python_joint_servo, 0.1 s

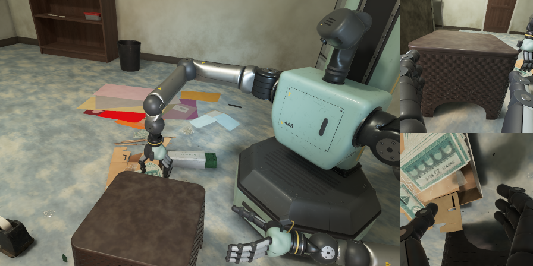R joints 89 64 -104 101 -75 -2 -12, 481 -392 128, -1 1 -100, -75 67 1, 87, tips 0 -53 145, 23 52 147, 0 51 147, -23 51 147. L joints -9 54 -30 131 3 0 127, 475 83 266, 69 -72 -1, -72 -69 0, 126, tips 0 76 145, 23 -74 147, 0 -74 147, -23 -74 147. Torso joints 7. Camera 857 370 841, -53 -68 -51, -81 57 8
right.servo_j([1.557, 1.118, -1.817, 1.754, -1.317, -0.043, -0.213])
right.gripper.move(0.087)
right.move_thumb(0.000, -0.053, 0.145)
right.move_index(0.023, 0.052, 0.147)
right.move_middle(0.000, 0.051, 0.147)
right.move_ring(-0.023, 0.051, 0.147)
left.servo_j([-0.164, 0.937, -0.532, 2.280, 0.053, -0.009, 2.221])
left.gripper.move(0.126)
left.move_thumb(0.000, 0.076, 0.145)
left.move_index(0.023, -0.074, 0.147)
left.move_middle(0.000, -0.074, 0.147)
left.move_ring(-0.023, -0.074, 0.147)
torso.move(0.007)

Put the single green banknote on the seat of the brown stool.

right.servo_j([1.550, 1.087, -1.807, 1.672, -1.316, -0.028, -0.105])
right.gripper.move(0.088)
right.move_thumb(0.000, -0.054, 0.145)
right.move_middle(0.000, 0.052, 0.147)
right.move_ring(-0.023, 0.052, 0.147)
left.servo_j([-0.164, 0.936, -0.533, 2.278, 0.053, -0.006, 2.219])
torso.move(0.009)
